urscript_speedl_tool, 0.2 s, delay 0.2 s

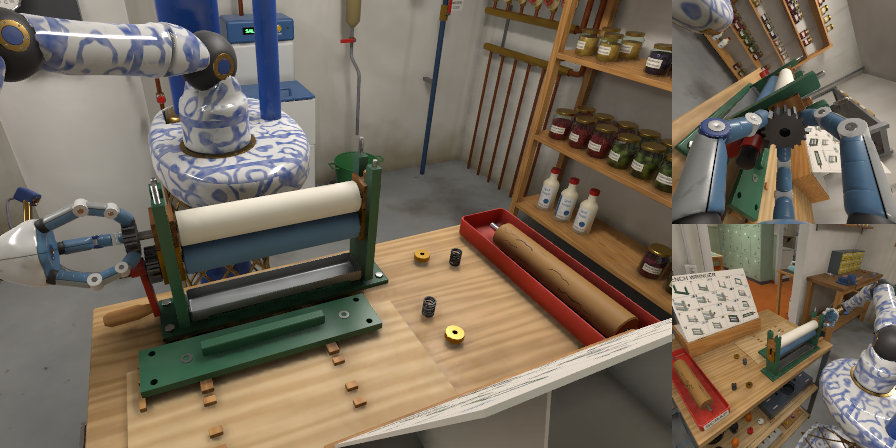R -279 355 503, 93 2 38, 34 -50 -80, 40, tips 0 -27 146, 25 15 146, -25 15 146. Base. Camera 519, 1 54 84, 100 -2 0

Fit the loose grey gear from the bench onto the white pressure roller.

speedl(in_tool([0.000, 0.000, 0.000, 0.00, 0.00, 0.00]), a=5)
rq_move(209)
set_thumb([0.000, 0.000, 0.000])
set_index([0.000, 0.000, 0.000])
set_middle([0.000, 0.000, 0.000])
set_base([0.000, 0.000, 0.00])
